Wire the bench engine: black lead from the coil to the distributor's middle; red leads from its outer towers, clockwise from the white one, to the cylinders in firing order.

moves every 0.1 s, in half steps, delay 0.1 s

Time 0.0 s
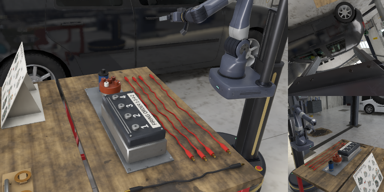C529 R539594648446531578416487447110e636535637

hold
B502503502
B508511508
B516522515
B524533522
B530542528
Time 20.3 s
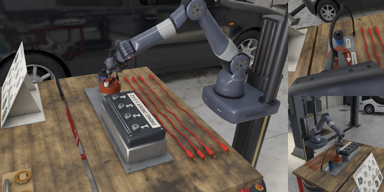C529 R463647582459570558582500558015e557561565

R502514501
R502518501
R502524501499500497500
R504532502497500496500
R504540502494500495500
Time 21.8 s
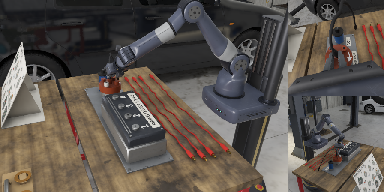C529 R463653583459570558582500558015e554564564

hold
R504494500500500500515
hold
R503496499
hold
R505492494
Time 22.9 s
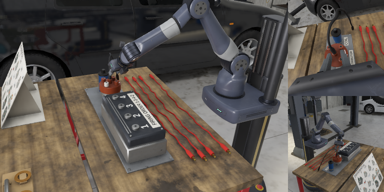C529 R471646581459570558581499558030e564555566

R573498576514482494500
R573502582514480494500
R570504583515480492500
R568506587515480492500
R555510589514480494500
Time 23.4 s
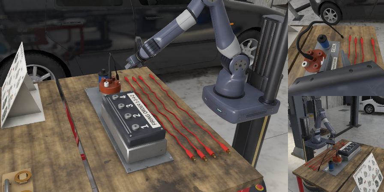C529 R490646602452565559569486571030e577546575

R541512595514478494500
R507524587515480492500
R463538568515480492500
R438554551514480494500
R441566540514480494500
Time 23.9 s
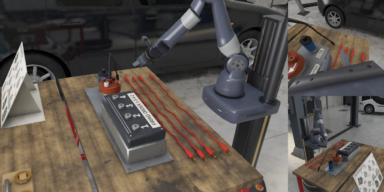C529 R491653624445560558552472580030e570550585

R452570532513482496500
R464564526511484497500
R473556522508488497500
R478544516505492498500
R486530509504496500500
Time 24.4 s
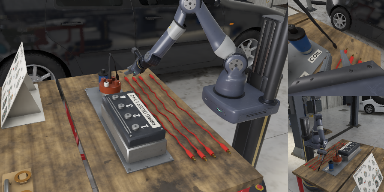C529 R480670631439557555539461583030e554563592

R495512504
hold
hold
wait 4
R501500498
hold
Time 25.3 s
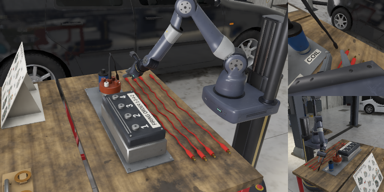C529 R479673632439557555539460583030e553564592

hold
hold
R483512516500500500496
R465524529
R459532535
R466532532
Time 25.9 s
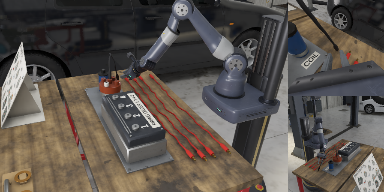C529 R473677637439557555539460583026e548570595

R472530528
R479524523
R486516518
R492510512
R495504504
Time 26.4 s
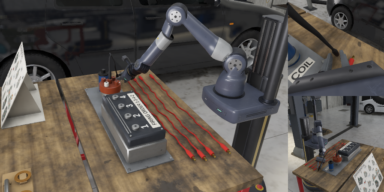C529 R467683643439557555539460583026e544577599

hold
hold
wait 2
R500498500501500498474
hold
hold
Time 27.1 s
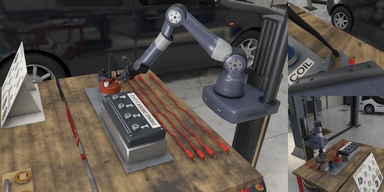C529 R467683643439557556538460583021e544578599

hold
hold
hold
R502482501
R502452501501502498500
R503432499499506493500
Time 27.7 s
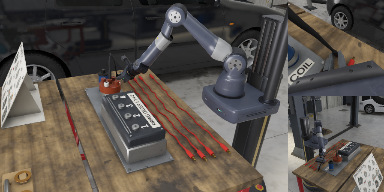C529 R467681643440557556538459583015e546574599

R503432495496510487500
R501434494493512483500
R497436487488508480500
R494436477481502481500
R491436466476496485500
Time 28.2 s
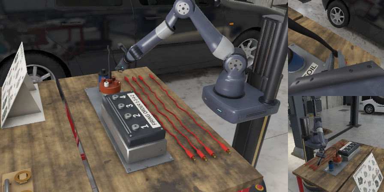C529 R467663641453569555539460583015e554563594

R483436455472490493500
R476438447470484498500
R471446442470478505500
R468452441471476512500
R468458441475476519500
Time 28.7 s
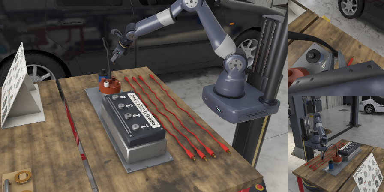C529 R460647628449581529526482595015e561557593

R469462442479476523500
R472472445485480524500
R472482450489484521500
R480500465493490514500
R491514482
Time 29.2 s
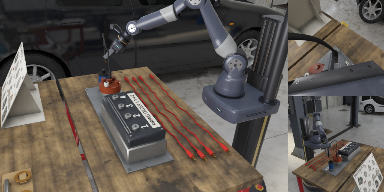C529 R451640613430571506509500600015e563555593

R497514492
hold
hold
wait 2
R501514498502500501500
R499528497
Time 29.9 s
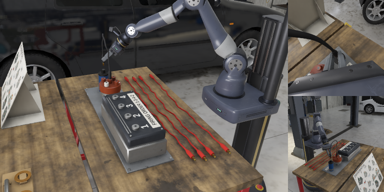C529 R451642612430571506509501600015e561556592

R499526497
R500516500
R502512501
R502516501
R503518499501500498500
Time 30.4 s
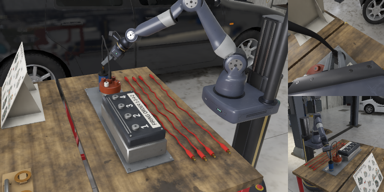C529 R450649611430571506509500600015e559559593

R503524499
R501538498500500496500
R500550500497500492500
R500550500498500490500
R500558500499500488500
